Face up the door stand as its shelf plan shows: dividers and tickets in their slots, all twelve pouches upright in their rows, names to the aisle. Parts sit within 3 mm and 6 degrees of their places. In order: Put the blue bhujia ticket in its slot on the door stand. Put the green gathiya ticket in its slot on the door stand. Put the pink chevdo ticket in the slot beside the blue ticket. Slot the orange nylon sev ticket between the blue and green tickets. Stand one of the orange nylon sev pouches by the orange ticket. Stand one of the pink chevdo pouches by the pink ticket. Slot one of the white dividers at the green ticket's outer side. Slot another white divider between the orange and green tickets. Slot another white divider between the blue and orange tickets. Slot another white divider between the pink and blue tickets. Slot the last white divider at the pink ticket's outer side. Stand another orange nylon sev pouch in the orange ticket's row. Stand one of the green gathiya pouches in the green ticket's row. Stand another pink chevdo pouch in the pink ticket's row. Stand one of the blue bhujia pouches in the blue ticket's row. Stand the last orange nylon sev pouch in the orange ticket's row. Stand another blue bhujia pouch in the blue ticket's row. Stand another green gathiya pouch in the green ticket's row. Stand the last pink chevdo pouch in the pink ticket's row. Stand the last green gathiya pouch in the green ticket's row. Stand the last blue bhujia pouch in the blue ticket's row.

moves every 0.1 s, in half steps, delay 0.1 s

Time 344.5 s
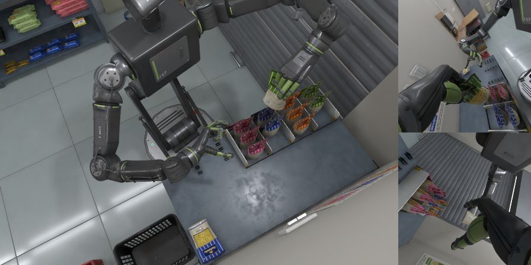C567 R514730334596528505494502600096t515492624i524602625m506602625r490541566l479539559e403741317 L560696371490599488570515569001t518462625i521445625m505447624r487415622l473412609e572680460

R474540411506544540500 L608512522507444495500e497502531
R474540411509542540500 L608520522508444497500e498504526
R474540411511542541500 L608532522508444497500e499506520
R475540408515542539500 L607542520508444497500e500508514
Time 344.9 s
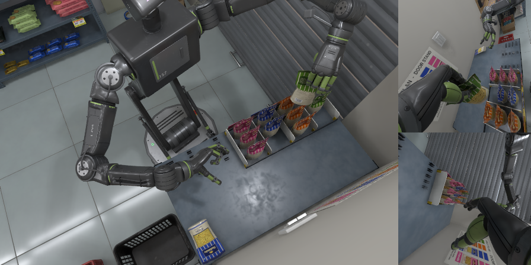C567 R508740313580556478525501597096t515492624i524602625m506602625r490541566l479539559e397732314 L584698376497600491535509593001t518462625i521445625m505447624r487415622l473412609e572680466

R476542410518542536500 L600554518506448498500e501512512
R476544407521544537500 L596566519506450498500
R476546407524544534500 L587580517506454498500
R477546404525542532500 L578592514506460501500
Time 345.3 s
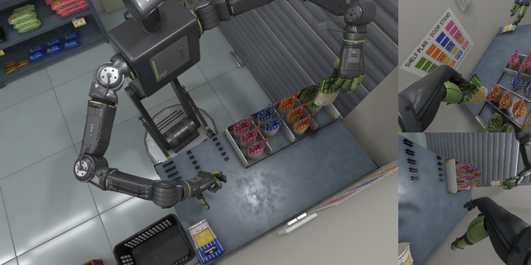C567 R503750292552579466554500584096t515492624i524602625m506602625r490541566l479539559e399727311 L607710380500600496496504600001t518462625i521445625m505447624r487415622l473412609e572682469

R477548404528542529500 L561600511504468499500
R478550406528542527500 L547606508504474499500e504528499
R479546417525536522500 L532606507502482499500e506528498
R481540435521528517500 L518596505500490500500e504532499
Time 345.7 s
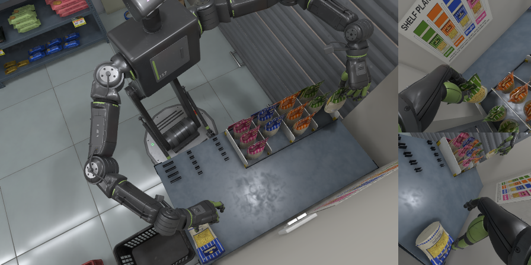C567 R497761271522594474578499563096t515492624i524602625m506602625r490541566l479539559e410725310 L622731382500600500471500596001t518462625i521445625m505447624r487415622l473412609e573688468

R487534453515520511500 L506584505e503526500
R493526473509512506500 L499572506499498498500e504522499
R495516486504506502500 L495562506
R497508495 L493560507
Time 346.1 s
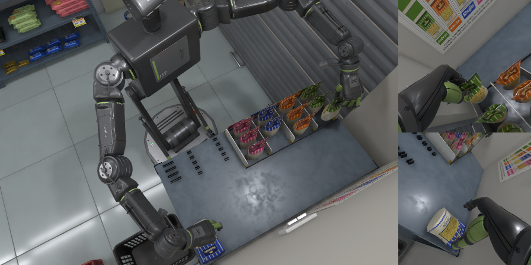C567 R494769261510598484587500549096t515492624i524602625m506602625r490541566l479539559e421723309 L624750383500600500466500594001t518462625i521445625m505447624r487415622l473412609e574694468

L496552508500500500500
L496540508
L496524505
L497510502
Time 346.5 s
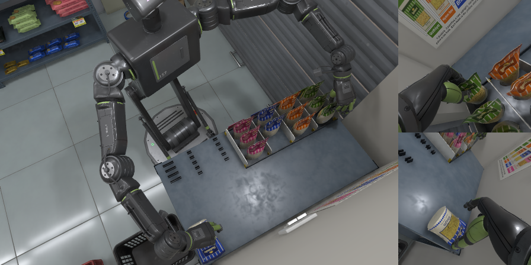C567 R494770260509598484587500549096t515492624i524602625m506602625r490541566l479539559e422723310 L624762385499600500466500594001t518462625i521445625m505447624r487415622l473412609e575699469

hold
hold
hold
R497514502 L497502502498504501500
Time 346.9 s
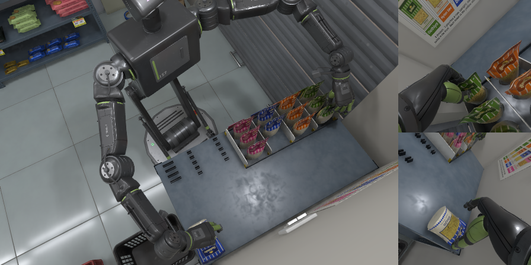C567 R494770260509598484587500549096t515492624i524602625m506602625r490541566l479539559e422723310 L623763385500600500466500594001t518462625i521445625m505447624r487415622l473412609e575699469

R495530503500498500500 L495506503498508504500
R495542506500496500500 L495506506496510505500
R495544506500496500500 L496506505496510505500
R495548503 L496504505498508504500
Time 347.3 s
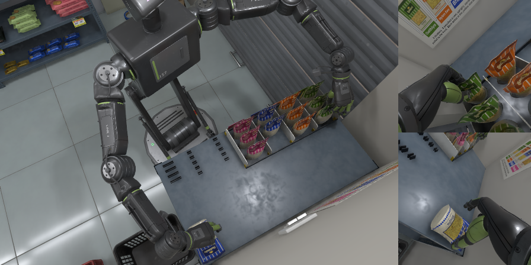C567 R493776260509598484587500550096t515492624i524602625m506602625r490541566l479539559e423725310 L623764385497600498471501596001t518462625i521445625m505447624r487415622l473412609e575701469

R498548501 L495506503498508504500
R498540501 L497510502
R498530501 L498512504
R498514501 L497508502
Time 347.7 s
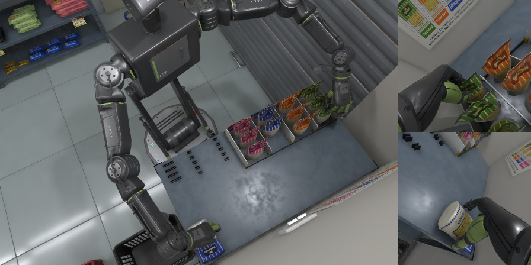C567 R493786261509598485586500551096t515492624i524602625m506602625r490541566l479539559e426729312 L622766386494600497476502597001t518462625i521445625m505447624r487415622l473412609e575703468

hold
R497500502
hold
hold
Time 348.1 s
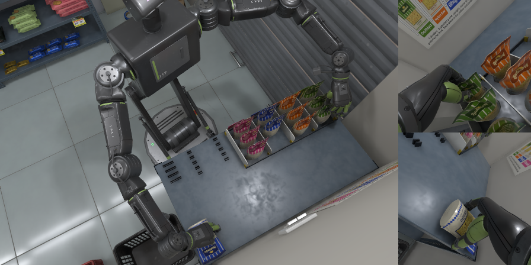C567 R493788261509598485586500551096t515492624i524602625m506602625r490541566l479539559e426729312 L622767386494600497475502597001t518462625i521445625m505447624r487415622l473412609e575703469

hold
hold
hold
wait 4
Rt500509500i500492500m500493500 Lt497507499i500491500m499490502r500520500l500521501
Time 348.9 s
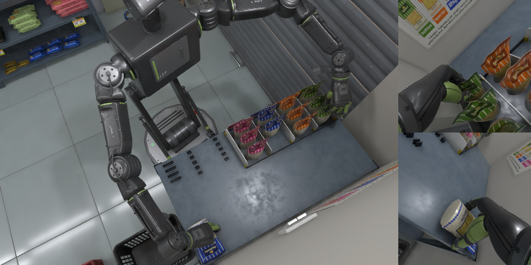C567 R493788261509598485586500551096t515492624i524602625m506602625r490541566l479539559e426729312 L622767386494600497475502597001t518462625i521445625m505447624r487415622l473412609e575703469

Rt500513500i500487500m500488500 Lt496522499i500479500m499481501r500510500l499510500
Rt500512500i500488500m500488500 Lt497525498i500480499m499477500r500503499l500502499
Rt500502500i500499500m500498500 Lt499515500i500486500m500485500
Rt500506500i500497500m500496500r500500498l500500498 Lt500504500i500495500m500494500
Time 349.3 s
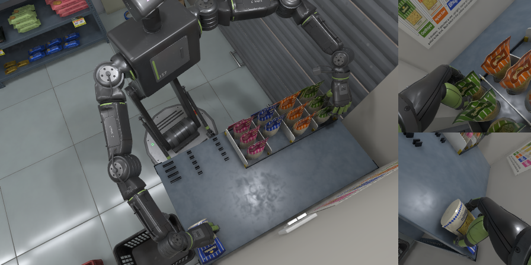C567 R493788261509598485586500551073t515503624i524590625m506591625r490541566l479539559e426729312 L622767386494600497475502597037t515480624i521428625m504429625r487425622l472423610e575703469

Rt500507500i500496500r500500497 Lt501499501
R500494500l500500497 L498494501
R498480501t500505500i500497500m500497500r500500497 L498478501t500499500
R498462501t500504500i500497500m500497500l500501498 L498458501
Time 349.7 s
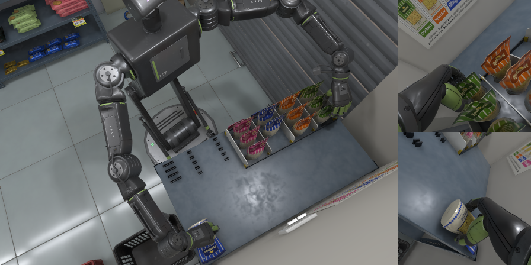C567 R493788261509598485586500551065t515508624i524587625m506588625r490541563l479539557e426729312 L622767386494600497475502597046t515484625i521423625m504423625r487423621l472420609e575703469

R498450501t500504500m500497500 L498440501
R500440503t500503500m500497500e480474489 L497430500e500470503
R502424506496498498500t500502500r499500501l500500501e474470487 L494430499
R508408511492496496500e470470489 L488434489501498502500
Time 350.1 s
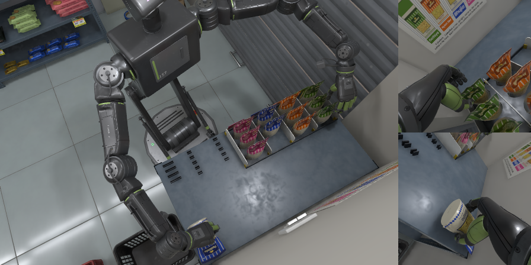C567 R493778261509598484586500551061t515510624i524585625m506586625r491541561l478540555e423726311 L622755386495600497475502597046t515483624i521423625m504423625r487423621l472420609e574699470

R520398525487492492500r500500502e465472492 L471438469503490500500
R532398536481488487500t500501500l501500501 L453442447506484501500
R544408550471484479500l501499501 L438446431506480501500
R556422559464480474500r500500501l501499501 L428448418506476501500
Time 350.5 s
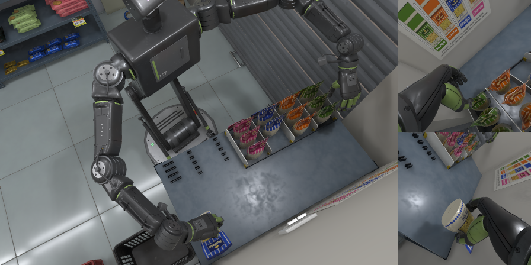C567 R498756265516595475583500556060t515510624i524585625m506585625r490541563l478540556e415720308 L617742379494600499469500595046t515483624i521423625m504423625r487423621l472420609e574692468

R562442569461478471500i500499500r500500501l500500501 L423452410507474503500e493446434
R566458571460476467500r500500501l500500501 L422454408507472503500
R566476571462476463500 L420458410507472503500
R566486571462474463500 L419460408507472503500
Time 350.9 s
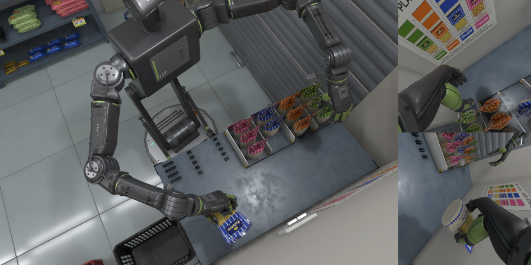C567 R512742278540579454574502568060t515510624i524584625m506585625r490540564l479539558e410722309 L601731361492600502452494588046t515483624i521423625m504423625r487423621l472420609e573681455

R565498569464474462500r500500501e501540512 L420464410508472504500e465454398
R568504570466474458500e509546516 L418464406506470505500e454456393
R565512565469476458500 L419468408505470504500e446466391
R563514563471478459500 L419470408505472504500e436476391
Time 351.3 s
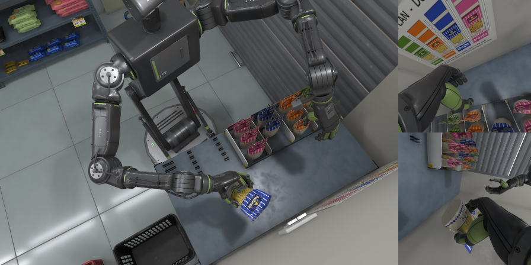C567 R528740293569549447560502580060t515510624i524584625m506585625r490540565l479539558e410731312 L583723341488599506435488575046t515483624i521423625m504423625r487423621l472420609e565671433

R559518556475480464500 L420474410505472504500e427488388
R548516544480482468500 L422478413503474505500e422502391
R539516539483484473500 L429484423503478505500e421512404
R536516534486486476500 L439492437503480505500e424522416
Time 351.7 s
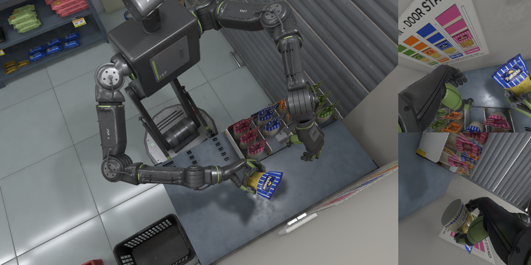C567 R541742305586518452548503588060t515510624i524584625m506585625r490540565l479539558e416743318 L566718321484598507421483559046t515483624i521423625m504423625r487423621l472420609e550668409

R531514530488490479500 L457502459502486503500
R524512524490492482500 L472508478501492502500
R518508519492494489500 L487504492
R512506514494496492500
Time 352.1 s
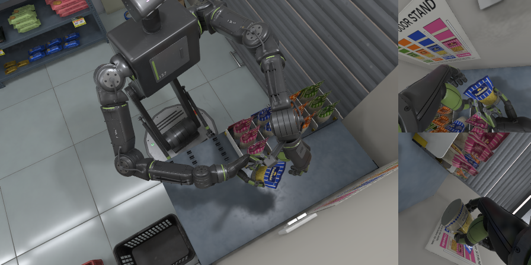C567 R548745311591500459541503591060t515510624i524584625m506585625r490540565l479539558e423754326 L556717310480598508416479549046t515483624i521423625m504423625r487423621l472420609e538672396

R505504507
hold
R498498501 L500500503
hold
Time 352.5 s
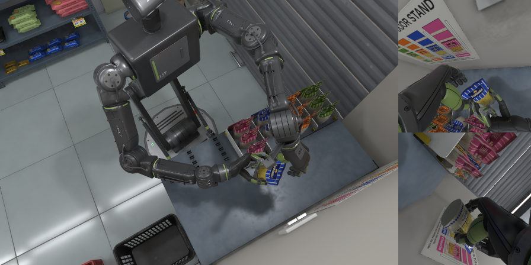C567 R550746312592496461540504592060t515510624i524584625m506585625r490540565l479539558e425757329 L556718310480598507415479549046t515483624i521423625m504423625r487423621l472420609e537673395

L501502502t500508500i500493500m500493500r500492500l500493500
L508510497501502504500i500492500m500492500l501494500
L514516492501504509500e492540474
L519518492502504510500l500498500
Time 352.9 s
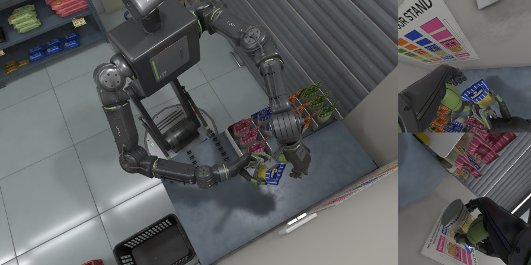C567 R550746312592496461540504592060t515510624i524584625m506585625r490540565l479539558e425757329 L557719309478597508416477550059t515490624i521416625m504416625r487416621l473414609e537674395

L514520495504502509500
L506518501
L500518503501502502500
L497522507e523512508
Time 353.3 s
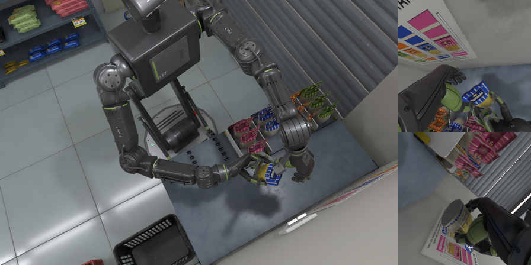C567 R550746312592496460540504592060t515510624i524584625m506585625r490540565l479539558e425757329 L559723308473596510419471551061t515491624i521415625m504415625r487415621l472412609e533682389

L487530506e537514518
L481538511e549520524
L478544513e543520524
L479542512
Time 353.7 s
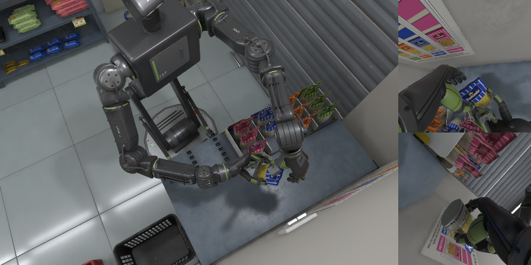C567 R550746312592496461540504592060t515510624i524584625m506585625r490540565l479539558e425757329 L556730309473596511419471551061t515491624i521415625m504415625r487415621l472412609e540685393

L485534510
L490520507
hold
hold
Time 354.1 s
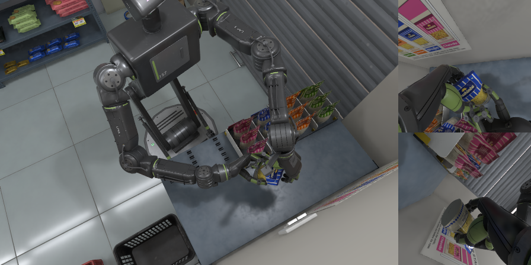C567 R550746312592496461540504592060t515510624i524584625m506585625r490540565l479539558e425757329 L554736310473596511419471551061t515491624i521415625m504415625r487415621l472412609e545687396

Lt501498500i500501500m500501500
Lt502483500i501510500m500509501
Lt501482502i502506502m499506503
Lt501482501i502506502m499507503
Lt502482499i501506501m500508501
Lt502485498i500507501m500510500
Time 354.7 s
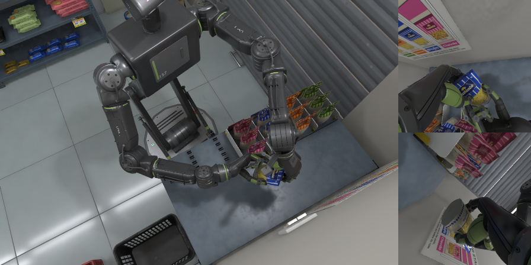C567 R550746312592496461540504592060t516510624i524584625m506585625r490540565l479539558e425757329 L554736310473596511419471551037t516474626i523422627m503422628r487415621l472412609e545688396

Li499508500m501510499
Li499509499m501510498
Li499511499m501511498
Li499510499m500510498
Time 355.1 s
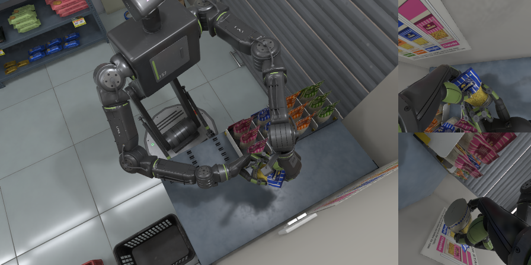C567 R550746312592496461540504592060t516510624i524584625m507585625r490540565l479539558e425757329 L554736310473596511419471551015t518462625i522431627m504434627r487415621l472412609e545687396

Li499510498m500510497
Li499511497
hold
hold
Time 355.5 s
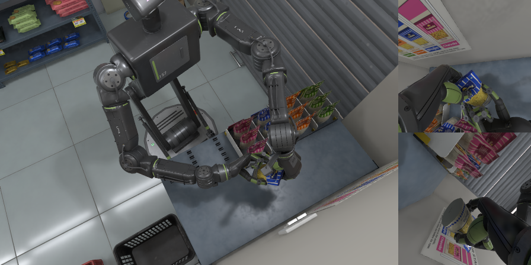C567 R550746312592496461540504592060t516510624i524584625m506585625r490540565l479539558e425757329 L554736310473596511419471551004t518462625i521442626m504444625r487415621l472412609e545687396

Li500505499
Li500504499
Rt499499500i500501500m500501500l500500501
Rt499492501i500508501m500507500
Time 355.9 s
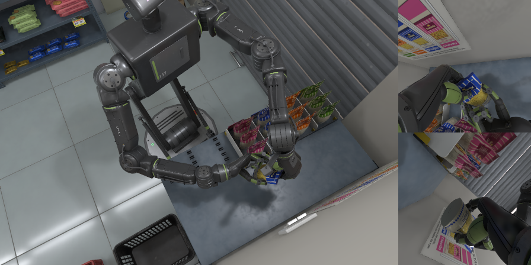C567 R550746312592496461540504592060t516510624i524584625m506585625r490540565l479539558e425757329 L554736310473596511419471551003t517463625i521445625m504445625r487415621l472412609e545688396

Rt499484500i500512501m500514500r500500501
Rt500485500i500512500m500515500
R500500503t500490499i500508499
Ri500506499
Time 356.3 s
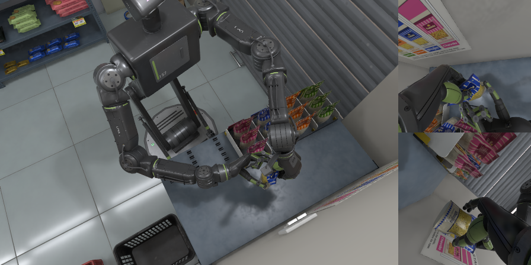C567 R550746312592496461540504592087t515495625i524596626m507598626r490540566l479539559e425757329 L554736310473596511419471551002t518463625i521446625m504446624r487415621l472412609e545688396

Lm500501500
hold
R490496507
R475490513
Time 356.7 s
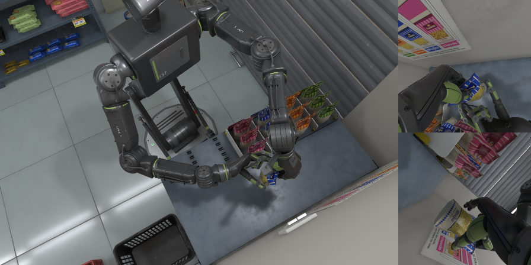C567 R550746312592496461540504592096t515491624i524602625m507602626r490540566l479539559e426757329 L554736310473596511419471551002t518463625i521446625m504447624r487415621l472412609e545688396

R457486518
R447482522500498500500e444492486
R452476522 L500490503
R466462514501500502500 L501474504
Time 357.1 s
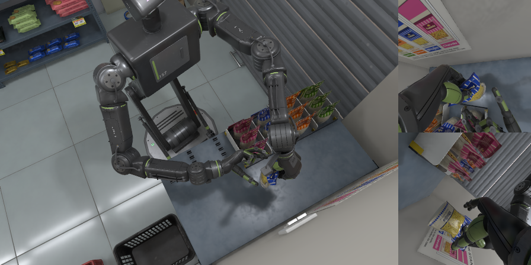C567 R542743315592496461539504592096t515491624i524602625m507602625r490540566l479539559e417756327 L554736310473596511419471551001t518463625i521446625m504447624r487415621l472412609e545688396

R474454508502504503500 L505456514499504498500
R476450504501506504500 L508440526498510497500
R473452504502508506500 L515430543495518493500
R473456504506508508500 L522428563496526491500e551456569
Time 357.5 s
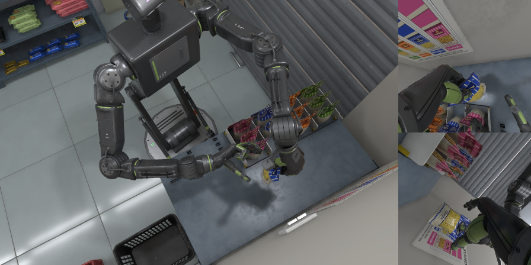C567 R535734317591499458542504591096t515491624i524602625m507602625r490540566l479539559e409748321 L555728313474596511420473554001t518463625i521446625m504447624r487415621l472412609e547683398

R472460502507510510500 L530434581494532487500
R468462500506512513500 L536446597491540487500
R462462497509516516500 L540470606488544486500
R454460493513522518500 L542502610488544486500
